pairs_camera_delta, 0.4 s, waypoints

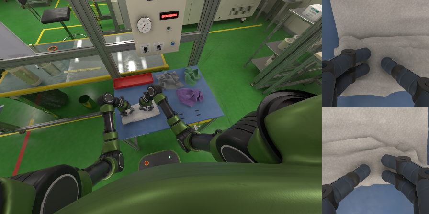R -108 18 868, 0 46 89, 97 -20 11, 14, tips 0 -15 145, 12 16 147, -12 15 147. L -253 49 853, 0 47 88, 97 -21 10, 13, tips 0 16 146, 12 -15 147, -12 -15 146. Base. Camera 1635, 0 -47 -88

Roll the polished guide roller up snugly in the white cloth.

R: position x=-3 y=-12 z=+10 rotation rx=+0.0 ry=+0.2 rz=-0.1 grip=+1 thumb thumb_x=+0 thumb_y=-2 thumb_z=+1 index index_x=+0 index_y=-1 index_z=+0 middle middle_x=+0 middle_y=+0 middle_z=+0 | L: position x=-4 y=-13 z=+9 rotation rx=-0.1 ry=+0.0 rz=-0.1 grip=+2 thumb thumb_x=+0 thumb_y=+1 thumb_z=+0 index index_x=+0 index_y=+0 index_z=+0 middle middle_x=+0 middle_y=-1 middle_z=+0 | base forward=+0 left=+0 turn_left=+0.0
